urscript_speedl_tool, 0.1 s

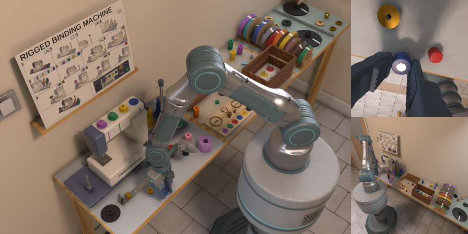R -28 1309 813, 14 99 -6, 68 -5 73, 25. Base. Camera 1341, 0 74 68, 100 0 0

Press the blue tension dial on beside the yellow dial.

speedl(in_tool([0.074, 0.039, -0.193, 0.13, -0.04, 0.91]), a=5)
rq_move(218)
set_base([0.000, 0.000, 0.00])
